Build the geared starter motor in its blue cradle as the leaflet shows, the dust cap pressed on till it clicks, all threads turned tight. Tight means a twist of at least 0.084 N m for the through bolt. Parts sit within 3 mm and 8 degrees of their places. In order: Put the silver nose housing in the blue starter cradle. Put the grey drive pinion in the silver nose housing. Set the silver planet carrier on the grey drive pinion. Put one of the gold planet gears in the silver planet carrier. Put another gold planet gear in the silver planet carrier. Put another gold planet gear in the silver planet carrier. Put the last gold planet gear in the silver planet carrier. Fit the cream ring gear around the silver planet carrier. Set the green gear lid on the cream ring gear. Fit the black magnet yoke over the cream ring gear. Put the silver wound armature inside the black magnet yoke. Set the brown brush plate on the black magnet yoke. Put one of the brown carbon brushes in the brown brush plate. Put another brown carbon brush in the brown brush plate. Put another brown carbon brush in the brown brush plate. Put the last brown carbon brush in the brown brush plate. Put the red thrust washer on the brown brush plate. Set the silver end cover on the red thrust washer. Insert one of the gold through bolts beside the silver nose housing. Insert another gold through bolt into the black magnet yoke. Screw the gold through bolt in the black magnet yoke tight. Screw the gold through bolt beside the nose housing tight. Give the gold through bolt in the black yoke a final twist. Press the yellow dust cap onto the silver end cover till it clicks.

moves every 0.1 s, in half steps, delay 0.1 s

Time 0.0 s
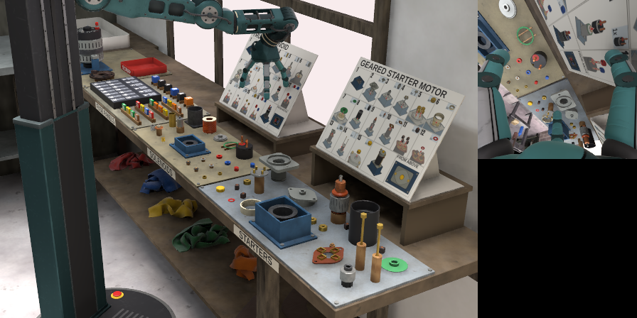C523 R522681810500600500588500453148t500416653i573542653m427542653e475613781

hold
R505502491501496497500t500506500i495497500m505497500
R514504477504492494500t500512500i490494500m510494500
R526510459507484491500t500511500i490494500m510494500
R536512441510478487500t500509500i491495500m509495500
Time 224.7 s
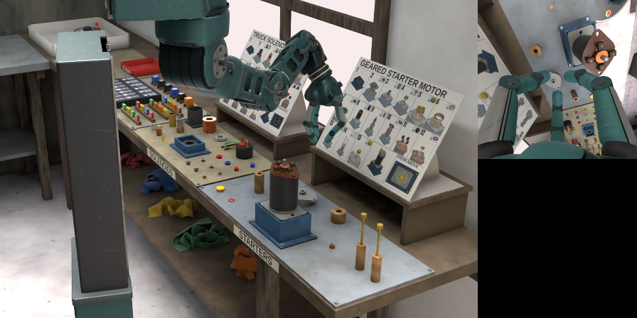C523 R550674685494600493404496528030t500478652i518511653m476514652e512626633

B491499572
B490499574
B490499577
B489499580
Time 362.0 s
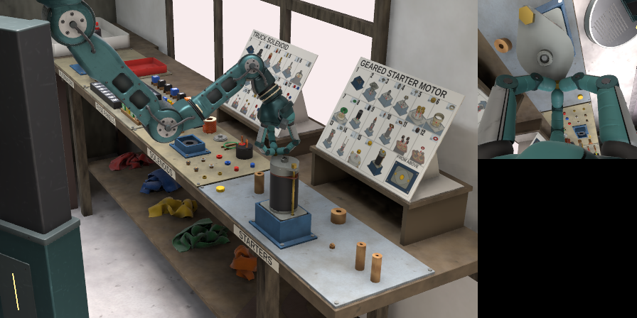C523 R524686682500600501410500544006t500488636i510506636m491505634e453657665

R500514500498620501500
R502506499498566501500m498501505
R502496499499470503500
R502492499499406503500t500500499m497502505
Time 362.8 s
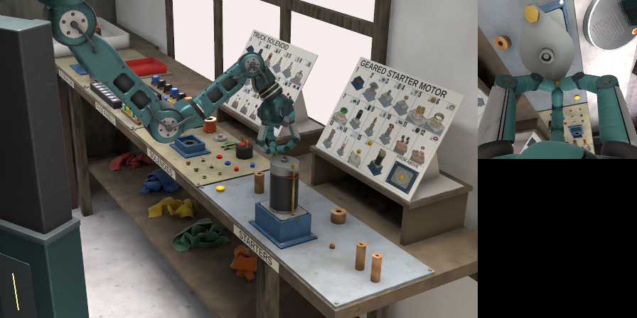C523 R524685682499600500402499518007t500488636i511506637m490506638e453657665

R502518499502456499500
R500522500501516502500t500500501m498501501
R499518498499574503500
R500518500499608503500
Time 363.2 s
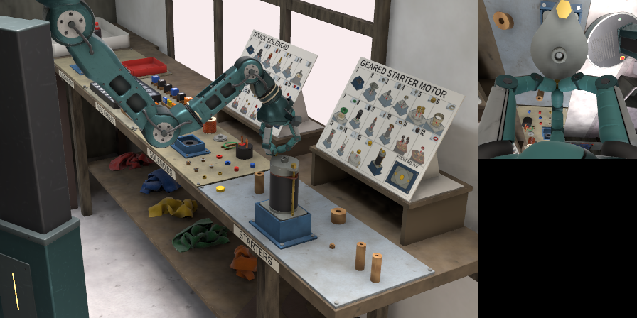C523 R524686682501600501400501502006t500489635i509505636m490506636e451658661

R500518500499620503500i502501501
R501516502499622503500
R503516501499622503500t500498502i502501502m497502504
R502510499498568501500t500498503
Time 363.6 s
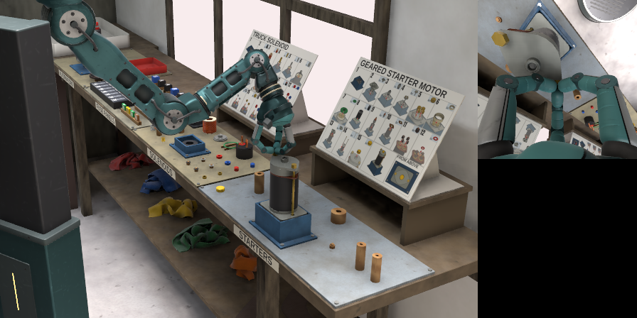C523 R524686682500600501438499578005t500490635i509505635m491505635e456653668

R502498499498474501500t500497504i502501503
R502494499498408501500i502501503m496502505
R499498498498386501500t500497502
R496500497498382501500t500499500i500500499
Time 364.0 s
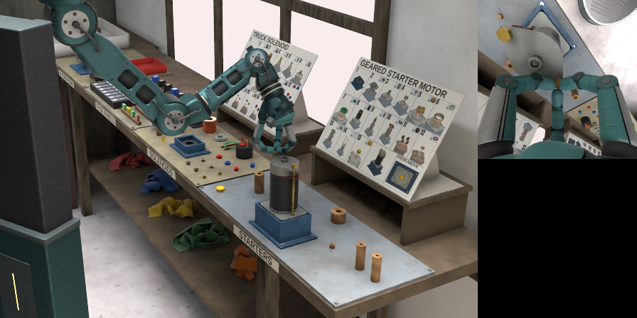C523 R525685682500600501419499559009t500487638i511506638m489506638e456653668

R497502499500382500500t500501498m498501501
R500508500501408497500
R502516499501456497500m501500499
R502518499500516500500m502499498
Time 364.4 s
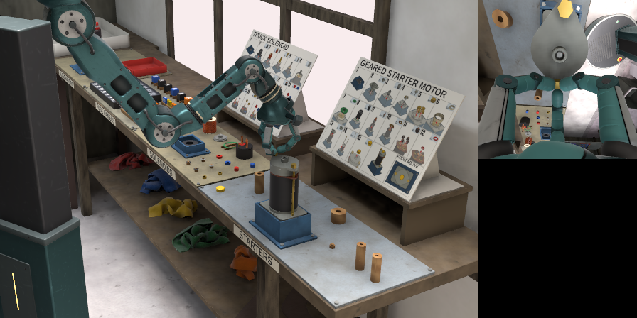C523 R524686682500600500401500489010t500488637i511506637m487507639e452658661

R500512500501574502500i499500500m503498497
R498504501500608500500t500501500
R500502500500618500500m503498498
R502502499498620501500m503498498
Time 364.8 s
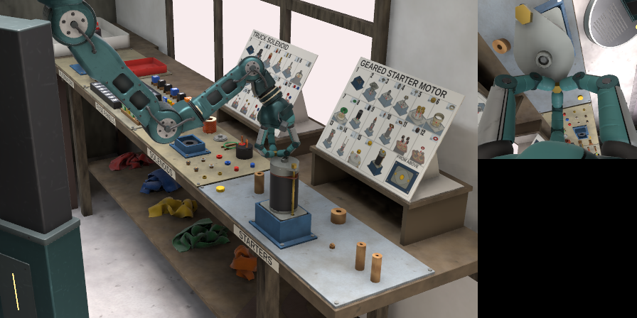C523 R524688682500600501411499545010t500487637i511506637m488507638e452657665

R502502499498618501500t500502499
R499496498i498499499m504498498
R496488497500470500500m503498498
R496484497501404502500t500501500i495497497
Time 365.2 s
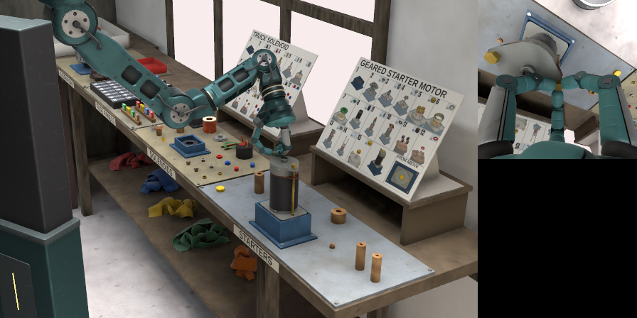C523 R525687682500600500450500587010t500488637i513507638m489506637e459650671

R496490497501384502500
R499498498500382500500
R502500499502382499500i500500499m499500500
R504506500502408499500t500499500i501501500m498501501
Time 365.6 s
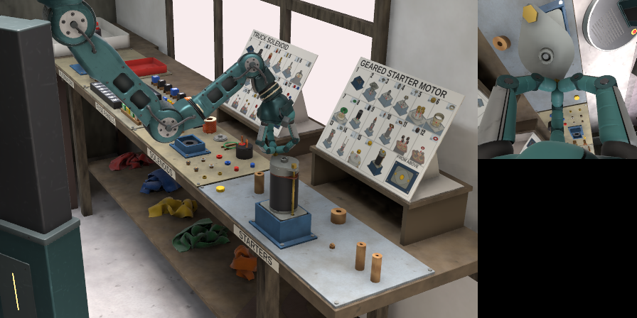C523 R524685682499600499402499518004t500489636i508505636m492505635e453657665

R502516499501456497500i502501501
R500518500502516499500
R498516501501574502500t500498502
R498516501499608503500m499501502
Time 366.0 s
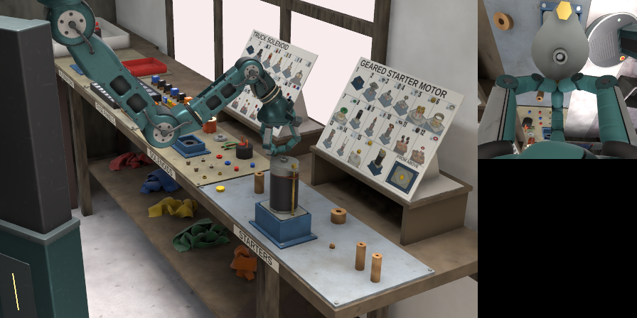C523 R524686681501600501400501502005t500490635i509505635m490506635e451659661

R498516501499620503500t500498503m499501503
R501516502499622503500i502501503
R501516502499622503500t500497503
R503508501498568501500t500497504i503502504m498501504
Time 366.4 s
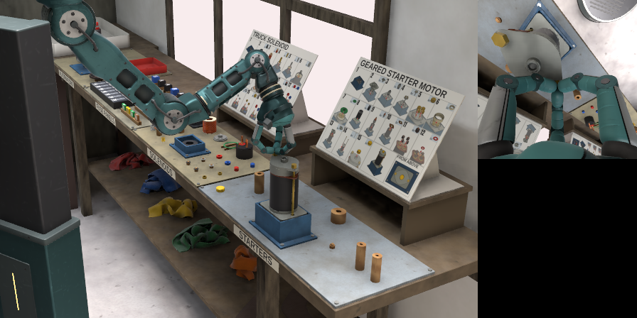C523 R524686682500600501438499578004t500490635i509505635m491505635e456653668

R503498501496472502500
R502494499498406501500t500496504
R499498498500386500500m498501502
R496500497499384498500t500500499m498501501
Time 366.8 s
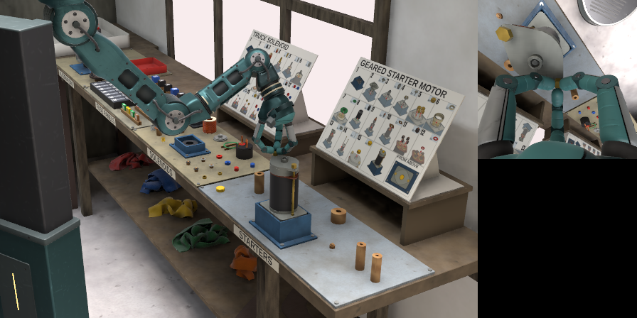C523 R525685682499600501419499559009t500486639i511506638m490506638e456653668

R498502496499382498500t500502498
R502508499499408498500i500500499
R502516499502456499500i499499498m499500500
R500520500500516500500
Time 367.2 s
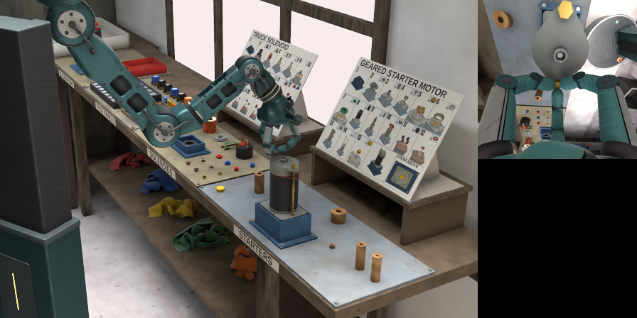C523 R524685682500600500401500489009t500488637i512507638m489506637e452658661

R499518498499574503500
R499514498499608503500
R500514500499620503500
R500514500498622501500t500501500m497502505
